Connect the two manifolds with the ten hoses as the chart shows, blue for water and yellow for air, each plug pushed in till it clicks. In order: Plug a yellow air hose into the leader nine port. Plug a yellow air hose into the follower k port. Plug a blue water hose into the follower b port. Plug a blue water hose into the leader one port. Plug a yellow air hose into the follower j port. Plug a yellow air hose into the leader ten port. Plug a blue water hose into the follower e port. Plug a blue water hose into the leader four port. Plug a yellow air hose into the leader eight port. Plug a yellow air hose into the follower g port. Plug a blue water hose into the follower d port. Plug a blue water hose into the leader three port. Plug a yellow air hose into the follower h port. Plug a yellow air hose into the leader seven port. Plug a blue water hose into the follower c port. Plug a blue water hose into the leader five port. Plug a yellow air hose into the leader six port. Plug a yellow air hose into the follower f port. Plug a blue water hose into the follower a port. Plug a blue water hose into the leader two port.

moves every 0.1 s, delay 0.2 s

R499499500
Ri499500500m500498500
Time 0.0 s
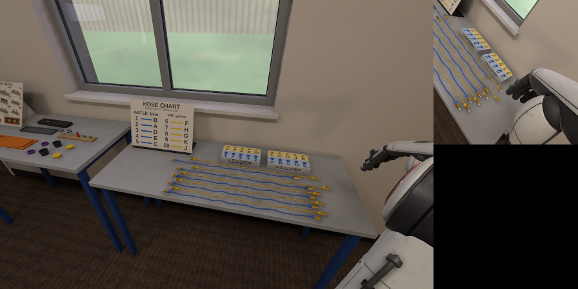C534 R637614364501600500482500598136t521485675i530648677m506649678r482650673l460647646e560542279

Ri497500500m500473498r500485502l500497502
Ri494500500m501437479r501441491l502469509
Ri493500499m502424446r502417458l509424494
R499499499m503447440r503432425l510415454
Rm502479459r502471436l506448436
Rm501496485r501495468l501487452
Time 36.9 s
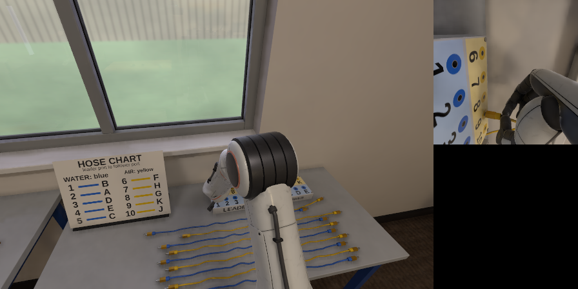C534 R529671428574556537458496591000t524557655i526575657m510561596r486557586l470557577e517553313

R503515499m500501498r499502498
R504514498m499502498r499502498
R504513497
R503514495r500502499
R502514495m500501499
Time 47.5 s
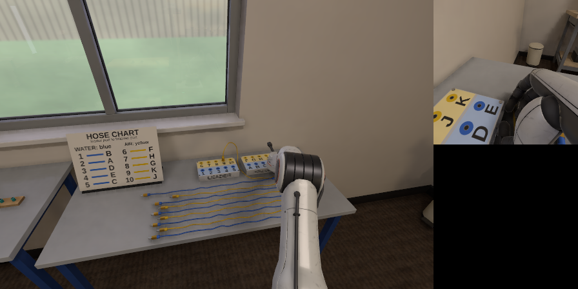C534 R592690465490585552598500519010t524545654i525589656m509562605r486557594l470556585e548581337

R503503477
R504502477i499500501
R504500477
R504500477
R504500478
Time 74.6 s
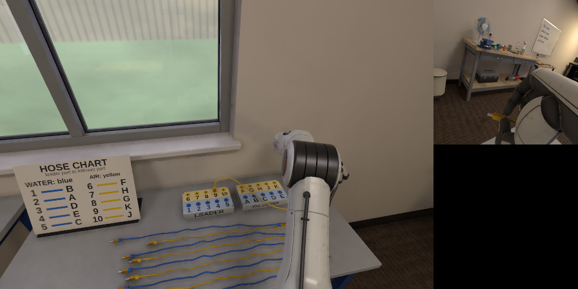C534 R625653407548587507574464443000t524552655i526579657m510564589r486560580l469560572e546565327

R489492500491485499500
R488493501490485499500
R487494501491485499500
R487495501491485499500
R488495501491484499500
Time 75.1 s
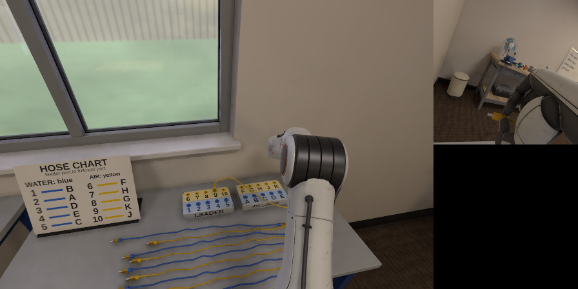C534 R619649408548588505586455476000t524552655i526579657m510564589r486560580l469560572e542557319

R487497502491484499500
R487497502491485498500
R487498503491485498500
R487498503491484498500
R487498503491484498500
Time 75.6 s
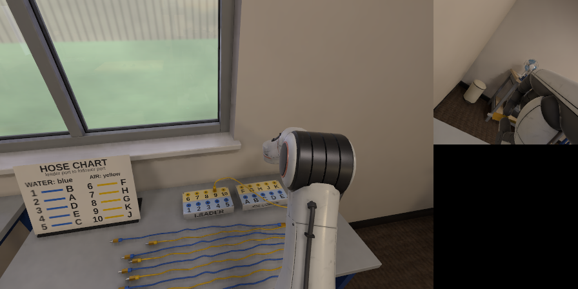C534 R613647409549587504587451507000t524552655i526579657m510564589r486560580l469560572e539552312

R487498504491485498500
R487499505491485498500
R487499505491484498500
R487498505492484497500
R487499505492484497500
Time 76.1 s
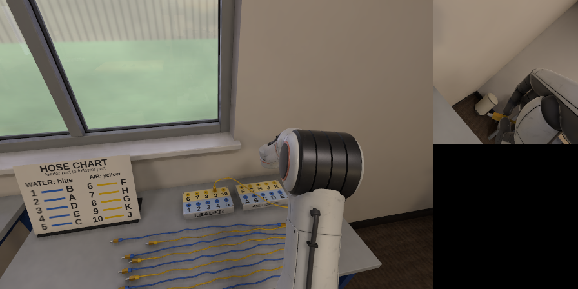C534 R605647412552585502576452543000t524552655i526579657m510564589r486560580l469560572e537548307

R487499506491485497500
R487499507491485497500
R487499507492484496500
R487499507492484496500
R486499507492484496500
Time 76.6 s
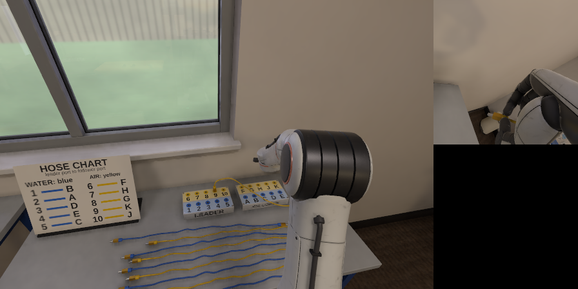C534 R598647416557582504556458572000t524552655i526579657m510564589r486560580l469560572e536546303

R486499508493485496500
R486500508493485496500
R486500508492484495500
R486500509492484495500
R485500509493484495500
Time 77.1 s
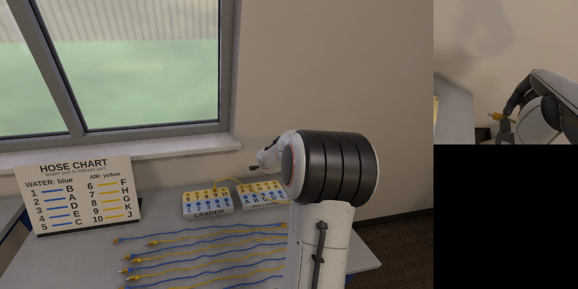C534 R591647421563577509528467590000t524552655i526579657m510564589r486560580l469560572e536544300

R484500510493484495500
R484501510493485494500
R484502511493485494500
R484504511493484494500
R484506511493484494500
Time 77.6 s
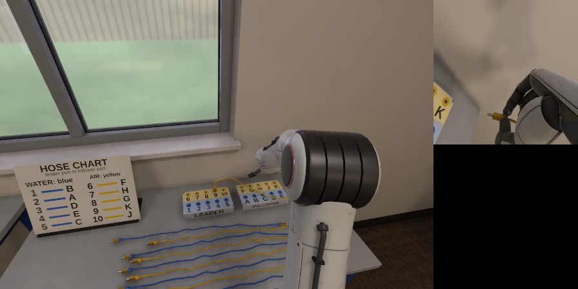C534 R583647427568571517497480598000t524552655i526579657m510564589r486560580l469560572e535544300

R485509511493485495500
R488513509495490497500
R493515505498495499500
R497510502
hold
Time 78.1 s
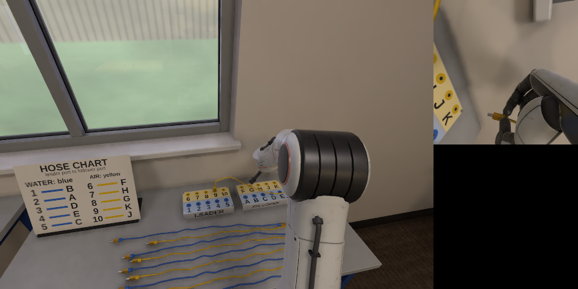C534 R574652434570566525470495595000t524552655i526579657m510564589r486560580l469560572e535546304

hold
hold
hold
hold
hold
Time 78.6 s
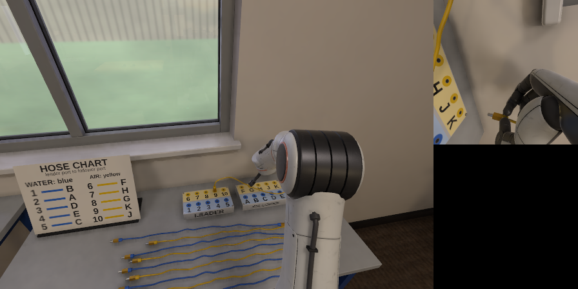C534 R574655434570567527468495595000t524552655i526579657m510564589r486560580l469560572e535547305

R501499499
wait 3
R500509498499499497500
R499520497499499494500
R499525497499500493500
R499524497499500494500
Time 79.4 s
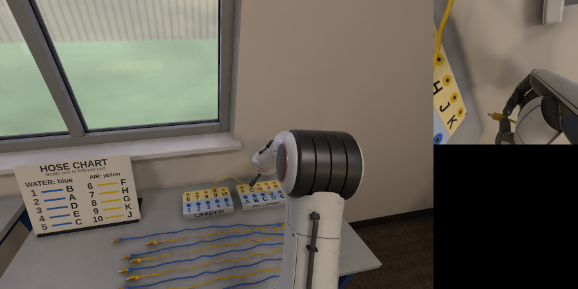C534 R574656434571566527468496595000t524552655i526579657m510564589r486560580l469560572e535547306

R499524498499500496500
R500523499
R500516499
R500509499
R500505499
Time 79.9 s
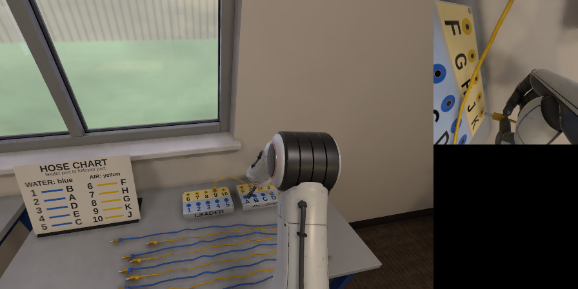C534 R574670434576560525468501595000t524552655i526579657m510564589r486560580l469560572e534553315

R500505499
hold
R500501498
hold
hold
